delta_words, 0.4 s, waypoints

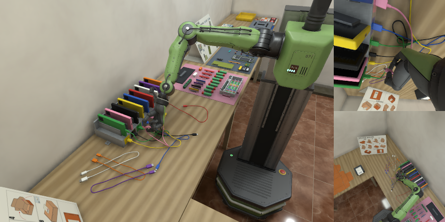R -123 694 731, -67 15 -72, 28 96 -6, 0, tips 19 36 106, 19 58 107, 6 45 62, -10 43 56. Base. Camera 789, -2 63 78, 100 2 0

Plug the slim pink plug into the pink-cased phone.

R left 4 away 10 tipaway 6 cw 2 tipleft 10 open 1t501508496i501492497m500500500r500500500 B500500500
